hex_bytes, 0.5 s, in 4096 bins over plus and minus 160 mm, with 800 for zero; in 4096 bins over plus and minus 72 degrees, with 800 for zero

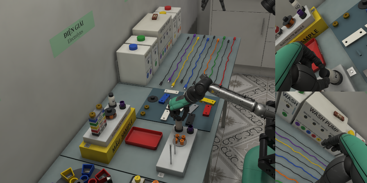R 389 590 1679, 0 100 0, -94 0 35, 96, tips 15 -12 123, 21 106 124, 4 106 125, -13 107 122, -28 104 102. L 107 823 1001, 0 100 2, 93 1 -37, 10, tips 15 -29 124, 15 -62 126, 7 -45 63, -10 -42 56, -22 -42 51. Base. Camera 929, -5 56 83, 100 8 0

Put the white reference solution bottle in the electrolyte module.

80080080080080080000080080080080080080080080080080080080080080080080A80571F800800800CEE7FC8518067F37977FF80180D84380380F8347FB813829800800800
